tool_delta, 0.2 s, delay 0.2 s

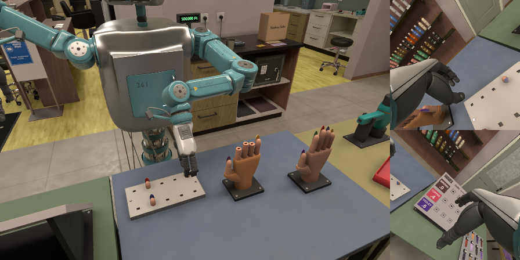R -489 274 527, 0 100 0, 36 0 -93, 96, tips 15 -12 123, 21 106 124, 4 106 125. L -34 486 520, 0 100 0, -37 0 93, 29, tips 15 -24 124, 21 -68 125, 4 -69 125. Base. Camera 1431, -1 56 83, 100 1 0

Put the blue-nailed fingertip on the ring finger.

R500500500500500500500 L581509558501501501501t500500500i500500500m500500500 B500500500
